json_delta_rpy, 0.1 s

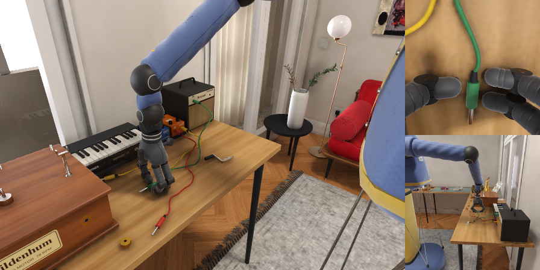R 713 19 783, 3 4 -100, -98 18 -2, 24, tips 0 -24 159, 15 22 159, -15 22 160. Base. Camera 172 487 1355, 52 -71 -48, -81 -59 0

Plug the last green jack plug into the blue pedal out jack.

{"arm": {"grip": 0.10, "thumb": {"thumb_x": 0.0, "thumb_y": 2.5, "thumb_z": 0.0}, "index": {"index_x": 0.0, "index_y": -2.2, "index_z": 0.1}, "middle": {"middle_x": 0.0, "middle_y": -2.5, "middle_z": 0.5}}}
